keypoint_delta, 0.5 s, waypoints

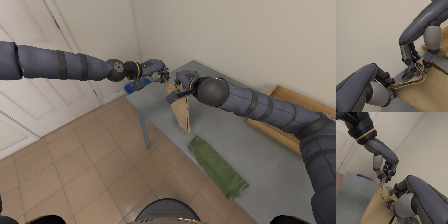R 47 357 417, -13 91 40, -27 -42 86, 0, tips 15 43 123, 21 57 126, 4 53 125, -13 49 121, -28 51 109. L -13 357 484, 41 86 31, -68 52 -52, 0, tips 16 -41 123, 21 -55 126, 4 -51 124, -13 -48 122, -27 -50 109. Base. Head 0 50. Camera 625, 0 77 64, 100 0 0

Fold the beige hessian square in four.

R501469499502501496502502496t501515494i499487495m500495498r500500500l500500500 L504469498496502498496503498t501485493i500511496m501503499l500500500 B500500500
